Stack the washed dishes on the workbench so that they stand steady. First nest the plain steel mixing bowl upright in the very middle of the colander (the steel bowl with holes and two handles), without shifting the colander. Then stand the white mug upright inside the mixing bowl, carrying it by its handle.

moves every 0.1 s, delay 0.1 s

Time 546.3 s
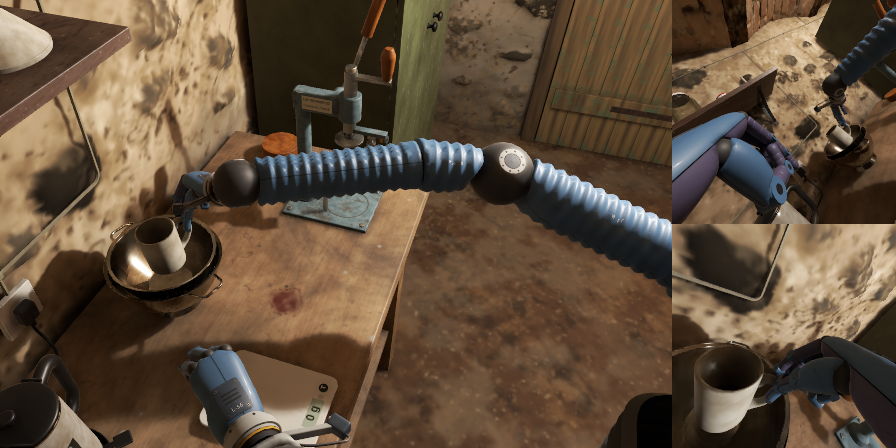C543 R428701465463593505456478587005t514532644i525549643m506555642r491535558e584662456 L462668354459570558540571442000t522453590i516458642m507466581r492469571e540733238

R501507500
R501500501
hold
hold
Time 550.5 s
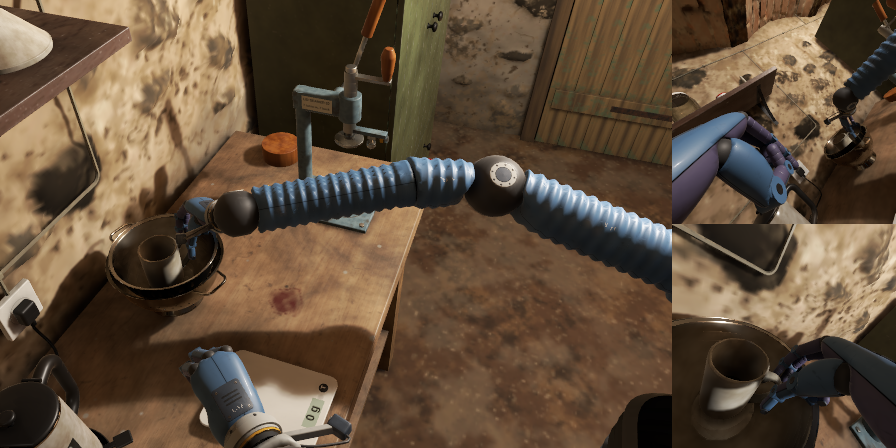C543 R427717465464593506456477587035t515517645i523566642m506570642r491532570e582669456 L462668354459571558541571442000t522453590i516458642m507466581r492469571e540734239

R501497498511501502500m500495500
R501496497510501501500i500501500m500497500
R501494498507500501500e494510491
R502493501504500501500e495511495
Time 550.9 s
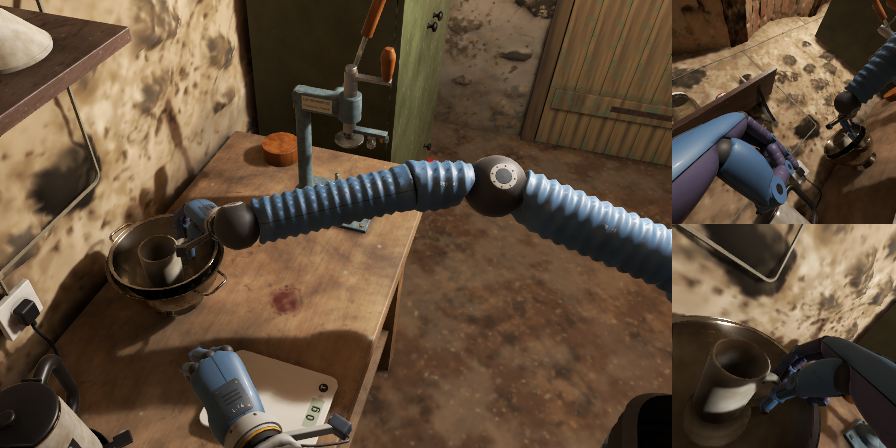C543 R427717465462591519457465583034t515517645i523567642m506566642r491532570e581668454 L462668354459571558541571442000t522453590i516458642m507466581r492469571e540734239

R503490503502501501500e497508495
R503485502
R502478502
R503477502
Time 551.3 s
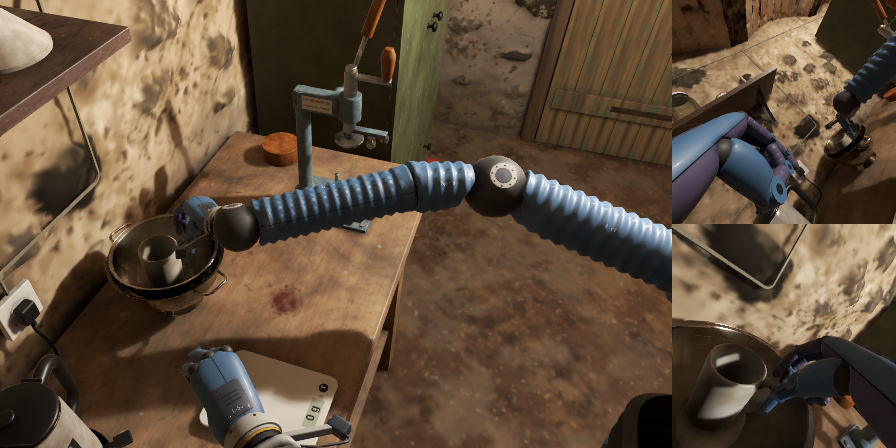C543 R427713466461589523458461582034t515517645i523566642m506566642r491532570e581668454 L462668354459571558541571442000t522453590i516458642m507466581r492469571e540734239

R505473502
R508468501
R514463498501498500500e507482502
R523459495502497501500
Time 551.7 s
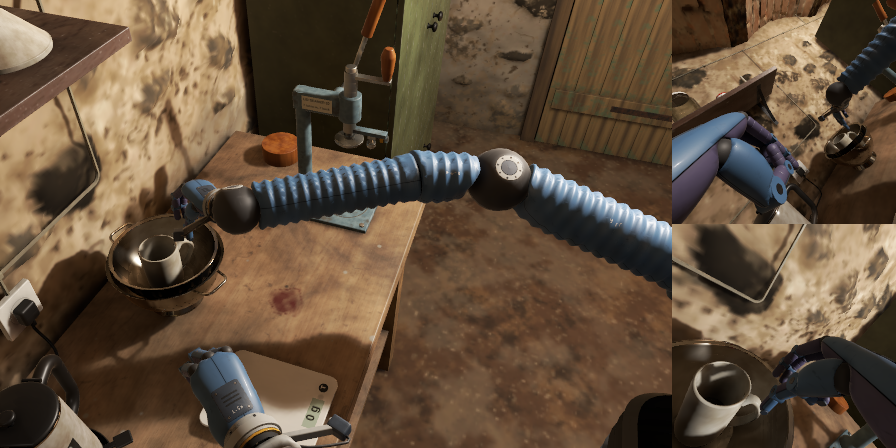C543 R428702466462589523458461582034t515517645i523566642m506566642r491532570e583663455 L462669354459571558541571442000t522453590i516458642m507466581r492469571e540734239

R534462494504495501500
R544472492506493501500e531470534
R549481490507491502500e536471537
R551485489508490502500e536475535
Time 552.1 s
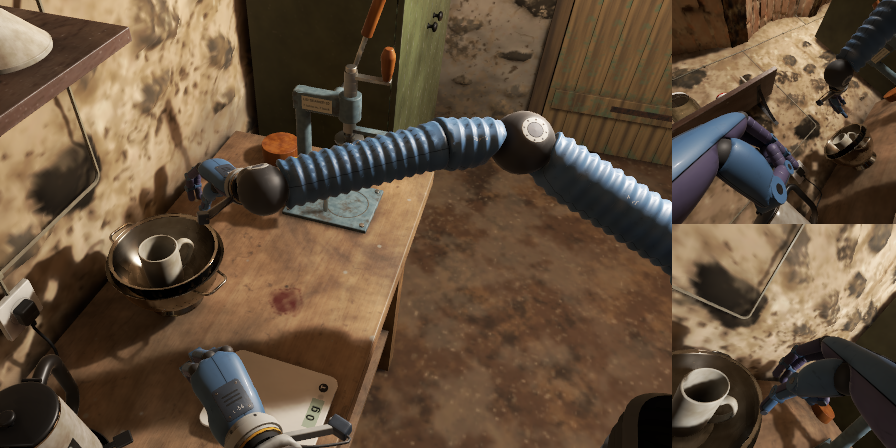C543 R440688463458587526453455576035t515517645i523566642m506566642r491532570e595648466 L462668354459571558541571442000t522453590i516458642m507466581r492469571e540734239

R550487490508490501500e535479531
R547488490507491500500e532483526
R539490492506493500500e526488520
R530493494505494501500e518493514
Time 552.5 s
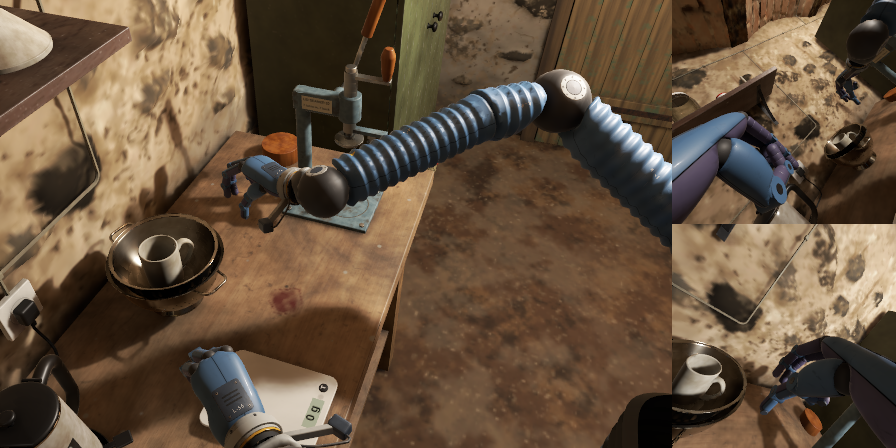C543 R460682458452583529445445563035t515517645i523566642m506566642r491532570e612637481 L462668354459571558541571442000t522453590i516458642m507466581r492469571e540734239

R518496497
R508497500
hold
hold
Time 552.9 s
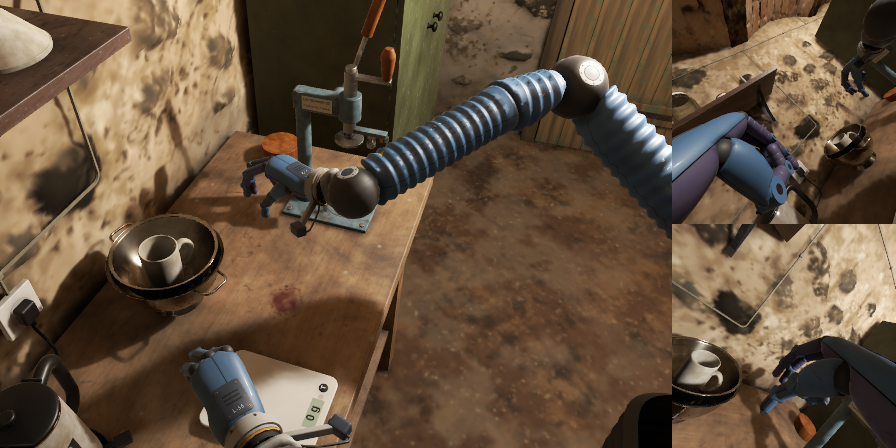C543 R468680457450581531442442557035t515517645i523566642m506566642r491532570e619634485 L462668354459571558541571442000t522453590i516458642m507466581r492469571e540734239

hold
hold
hold
hold
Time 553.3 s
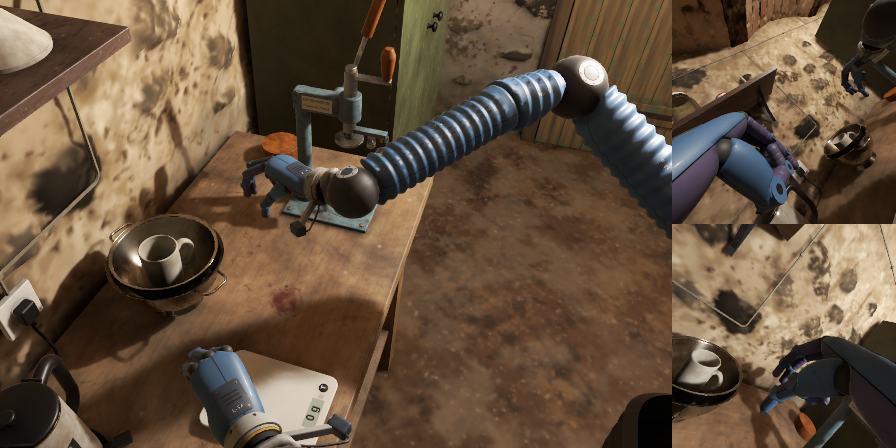C543 R468680457450581531442442557035t515517645i523566642m506566642r491532570e619634485 L462668354459571558541571442000t522453590i516458642m507466581r492469571e540734239

hold
hold
hold
hold
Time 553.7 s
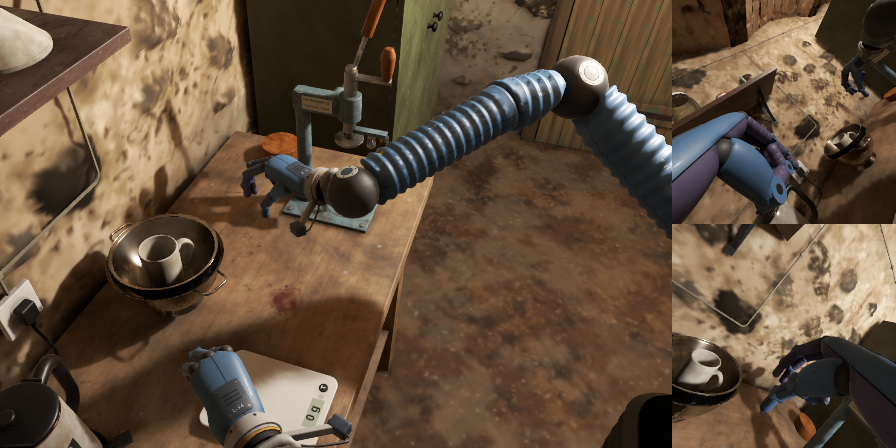C543 R468680457450581531442442557035t515517645i523566642m506566642r491532570e619634485 L462668354459571558541571442000t522453590i516458642m507466581r492469571e540734239

done
